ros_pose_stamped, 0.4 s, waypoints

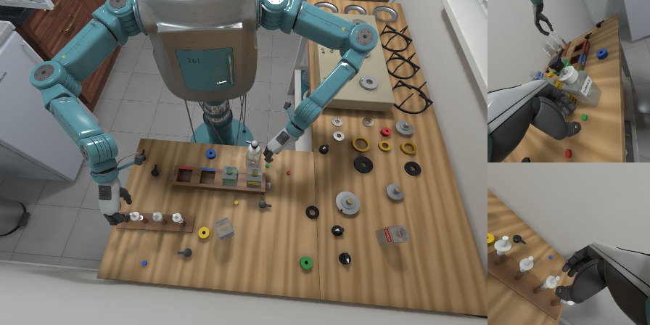R 637 -263 166, 0 0 -100, 99 -16 0, 30, tips 15 24 124, 24 69 125, 6 69 125. L 439 231 77, 0 -1 -100, -58 81 -1, 23, tips 15 -28 124, 23 -66 126, 6 -66 125. Base. Camera 848 79 893, -43 4 -90, 8 100 1
right_pose: {position: {x: 0.6371, y: -0.2627, z: 0.1665}, orientation: {x: -0.763, y: -0.647, z: 0.002, w: 0.001}}
right_gripper: {position: 0.0298}
right_thumb: {thumb_x: 0.0152, thumb_y: 0.0243, thumb_z: 0.1244}
right_index: {index_x: 0.0237, index_y: 0.0692, index_z: 0.1253}
right_middle: {middle_x: 0.0062, middle_y: 0.0690, middle_z: 0.1249}
left_pose: {position: {x: 0.4390, y: 0.2314, z: 0.0772}, orientation: {x: 0.305, y: -0.952, z: 0.005, w: 0.000}}
left_gripper: {position: 0.0234}
left_thumb: {thumb_x: 0.0149, thumb_y: -0.0277, thumb_z: 0.1240}
left_index: {index_x: 0.0234, index_y: -0.0661, index_z: 0.1256}
left_middle: {middle_x: 0.0063, middle_y: -0.0662, middle_z: 0.1252}
base: {forward: 0.0000, left: 0.0000, turn_left: 0.000}

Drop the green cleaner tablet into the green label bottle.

right_pose: {position: {x: 0.6371, y: -0.2627, z: 0.1662}, orientation: {x: -0.760, y: -0.650, z: 0.002, w: 0.000}}
right_gripper: {position: 0.0303}
right_thumb: {thumb_x: 0.0152, thumb_y: 0.0240, thumb_z: 0.1244}
right_index: {index_x: 0.0239, index_y: 0.0691, index_z: 0.1255}
right_middle: {middle_x: 0.0062, middle_y: 0.0690, middle_z: 0.1253}
left_pose: {position: {x: 0.4477, y: 0.2197, z: 0.0655}, orientation: {x: 0.347, y: -0.938, z: -0.002, w: 0.002}}
left_gripper: {position: 0.0238}
left_thumb: {thumb_x: 0.0149, thumb_y: -0.0274, thumb_z: 0.1240}
left_index: {index_x: 0.0235, index_y: -0.0664, index_z: 0.1256}
left_middle: {middle_x: 0.0062, middle_y: -0.0664, middle_z: 0.1252}
